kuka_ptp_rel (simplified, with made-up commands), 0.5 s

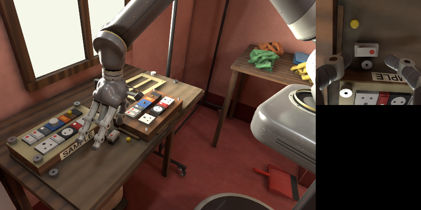R joints -30 43 12 96 -18 47 -83, 500 387 94, -4 8 -100, -40 91 9, 53, tips 0 -39 176, 30 125 157, 0 37 178, -30 123 159. Torso joints 769. Camera 4 662 566, 59 -57 -57, -66 -75 7

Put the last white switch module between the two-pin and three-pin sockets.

PTP_REL {A1 -0.18, A2 3.32, A3 -0.33, A4 -0.32, A5 0.17, A6 -3.51, A7 1.26}
GRIP(53.4)
